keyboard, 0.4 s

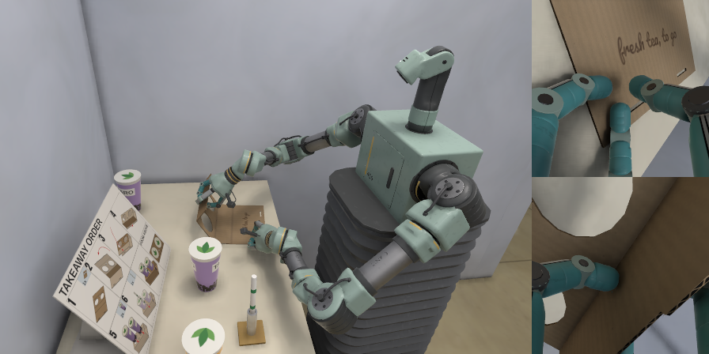R -194 768 1057, -72 69 -4, -69 -72 -4, 2, tips 0 -10 131, 7 6 129, -5 6 130. L 12 855 987, -35 57 74, -24 -82 52, 17, tips 0 17 147, 14 -8 147, -14 -8 147. Base. Camera 1677, 3 52 85, 100 -5 0

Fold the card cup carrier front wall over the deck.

R> d1 x2 L> z17
